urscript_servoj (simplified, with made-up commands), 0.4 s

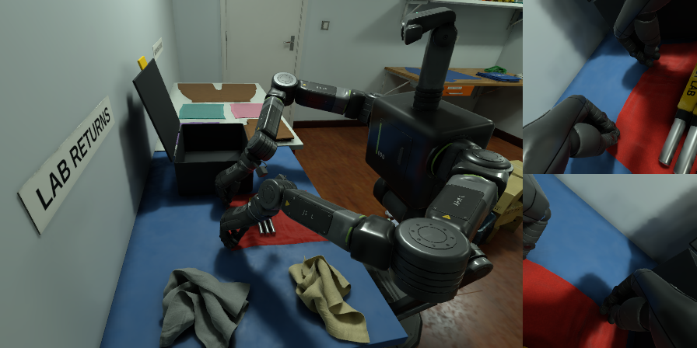R joints 107 25 -113 96 56 -61 85, 590 -70 20, 1 0 -100, 100 0 1, 0, tips 13 59 118, 22 48 124, 5 41 119, -13 52 122, -28 53 109. L joints 97 38 -98 97 63 -50 41, 578 93 20, 0 -1 -100, -87 49 -1, 0, tips 15 -48 124, 22 -54 127, 4 -48 124, -12 -51 122, -27 -52 109. Torso joints 187. Base. Camera 642 629 577, -19 -82 -53, -98 19 5
right: servoj([1.8747, 0.4307, -1.9694, 1.6678, 0.9765, -1.0684, 1.4897])
right: rq_move(255)
right: set_thumb([0.013, 0.059, 0.118])
right: set_index([0.022, 0.048, 0.124])
right: set_middle([0.005, 0.041, 0.119])
right: set_ring([-0.013, 0.052, 0.122])
right: set_little([-0.028, 0.053, 0.109])
left: servoj([1.6929, 0.6547, -1.7188, 1.7016, 1.1011, -0.8698, 0.7242])
left: rq_move(255)
left: set_thumb([0.015, -0.048, 0.124])
left: set_index([0.022, -0.054, 0.127])
left: set_middle([0.004, -0.048, 0.124])
left: set_ring([-0.012, -0.051, 0.122])
left: set_little([-0.027, -0.052, 0.109])
set_torso([0.187])
set_base([0.000, 0.000, 0.0000])

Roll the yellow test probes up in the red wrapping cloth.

right: servoj([1.8763, 0.4386, -1.9681, 1.7000, 0.9656, -1.0834, 1.5107])
right: rq_move(232)
right: set_thumb([0.014, 0.032, 0.124])
right: set_index([0.023, 0.061, 0.125])
right: set_middle([0.003, 0.057, 0.123])
right: set_ring([-0.013, 0.061, 0.122])
right: set_little([-0.028, 0.063, 0.109])
left: servoj([1.6919, 0.6599, -1.7178, 1.7179, 1.0919, -0.8755, 0.7364])
left: rq_move(235)
left: set_thumb([0.015, -0.035, 0.125])
left: set_index([0.022, -0.062, 0.127])
left: set_middle([0.004, -0.060, 0.125])
left: set_ring([-0.013, -0.059, 0.122])
left: set_little([-0.028, -0.060, 0.109])
set_base([0.000, 0.000, 0.0001])
